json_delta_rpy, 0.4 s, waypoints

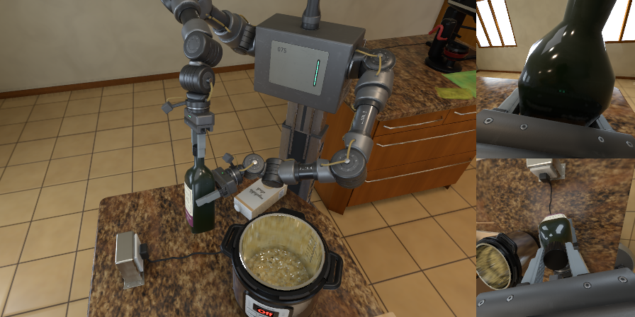R 619 -97 325, 31 14 -94, -48 -83 -28, 36. L 673 -84 188, 86 -49 -12, -51 -81 -29, 82. Camera 1134 350 908, -63 -38 -67, -51 86 0

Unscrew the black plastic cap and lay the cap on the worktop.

{"right": {"position": {"x": -0.9, "y": -0.1, "z": 0.4}, "rotation": {"roll": -0.1, "pitch": -0.1, "yaw": 0.0}, "grip": 0.01}, "left": {"position": {"x": -0.5, "y": 0.0, "z": 2.1}, "rotation": {"roll": 0.0, "pitch": -0.2, "yaw": 0.0}, "grip": 0.65}}
